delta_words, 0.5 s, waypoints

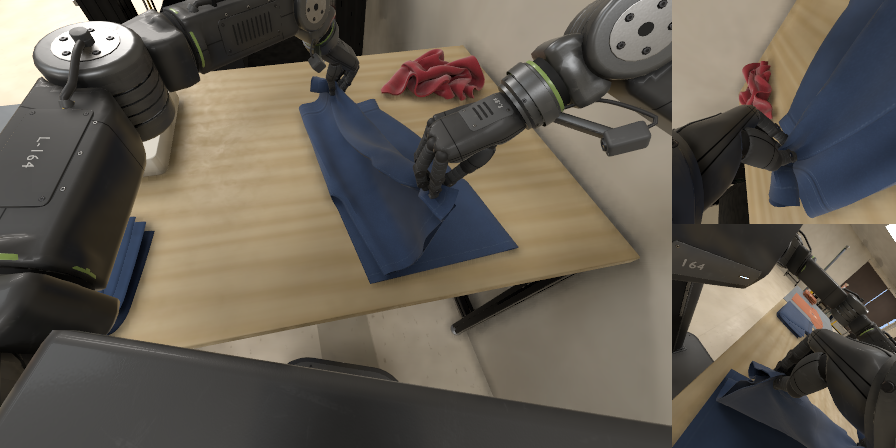R 122 276 224, -14 99 -3, -97 -15 -19, 0, tips 9 30 105, 18 39 104, 3 42 107, -11 39 102, -23 40 92. L 1 367 571, -22 96 18, -91 -13 -39, 0, tips 13 -32 105, 18 -45 106, 1 -43 105, -11 -38 102, -24 -73 92. Base. Head 8 58. Camera 462, 0 85 53, 100 0 0

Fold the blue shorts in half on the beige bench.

R left 83 up 48 near 16 tipright 3t508537479i496481489m502487492r500500500l500501500 L left 37 up 23 near 9 tipaway 0t504464478i498522489m503509495r500500500l500500500 B500500500 E501500
